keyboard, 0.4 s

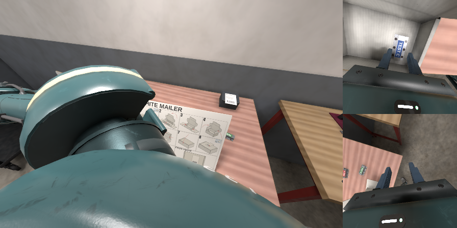R 413 293 30, 32 94 6, 21 -1 -98, 48. L -543 544 451, 6 99 15, 91 0 -42, 42. Base. Head 58 48. Camera 616, 0 74 67, 100 0 0

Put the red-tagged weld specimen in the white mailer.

L> d52 r67 s38
